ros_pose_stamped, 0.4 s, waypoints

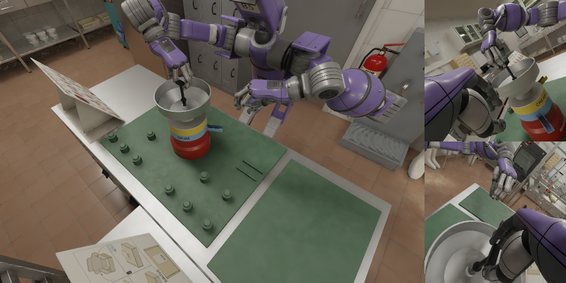R 533 -39 1197, 0 1 -100, -1 100 1, 38, tips 15 19 124, 24 72 125, 6 73 125, -10 43 56. L 474 181 1168, 22 -42 -88, -45 76 -48, 22, tips 15 -28 124, 24 -66 125, 6 -65 125, -10 -40 66. Base. Camera 892 434 1585, -46 -44 -77, -66 75 -4
right_pose: {position: {x: 0.5332, y: -0.0392, z: 1.1971}, orientation: {x: 0.003, y: -1.000, z: -0.006, w: 0.002}}
right_gripper: {position: 0.0381}
right_thumb: {thumb_x: 0.0152, thumb_y: 0.0193, thumb_z: 0.1243}
right_index: {index_x: 0.0239, index_y: 0.0720, index_z: 0.1254}
right_middle: {middle_x: 0.0060, middle_y: 0.0727, middle_z: 0.1252}
right_ring: {ring_x: -0.0099, ring_y: 0.0429, ring_z: 0.0557}
left_pose: {position: {x: 0.4744, y: 0.1807, z: 1.1676}, orientation: {x: -0.254, y: 0.935, z: -0.241, w: 0.051}}
left_gripper: {position: 0.0218}
left_thumb: {thumb_x: 0.0149, thumb_y: -0.0284, thumb_z: 0.1242}
left_index: {index_x: 0.0239, index_y: -0.0655, index_z: 0.1253}
left_middle: {middle_x: 0.0063, middle_y: -0.0649, middle_z: 0.1249}
left_ring: {ring_x: -0.0100, ring_y: -0.0401, ring_z: 0.0661}
base: {forward: 0.0000, left: 0.0000, turn_left: 0.000}

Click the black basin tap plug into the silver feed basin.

right_pose: {position: {x: 0.5333, y: -0.0382, z: 1.1787}, orientation: {x: 0.007, y: -1.000, z: -0.006, w: 0.002}}
right_gripper: {position: 0.0211}
right_thumb: {thumb_x: 0.0162, thumb_y: 0.0400, thumb_z: 0.1194}
right_index: {index_x: 0.0227, index_y: 0.0615, index_z: 0.1234}
right_middle: {middle_x: 0.0061, middle_y: 0.0634, middle_z: 0.1222}
right_ring: {ring_x: -0.0099, ring_y: 0.0423, ring_z: 0.0562}
left_pose: {position: {x: 0.4745, y: 0.1807, z: 1.1675}, orientation: {x: -0.254, y: 0.936, z: -0.241, w: 0.051}}
left_gripper: {position: 0.0219}
left_thumb: {thumb_x: 0.0150, thumb_y: -0.0285, thumb_z: 0.1242}
left_middle: {middle_x: 0.0063, middle_y: -0.0647, middle_z: 0.1248}
left_ring: {ring_x: -0.0100, ring_y: -0.0400, ring_z: 0.0657}
base: {forward: -0.0001, left: 0.0000, turn_left: 0.000}
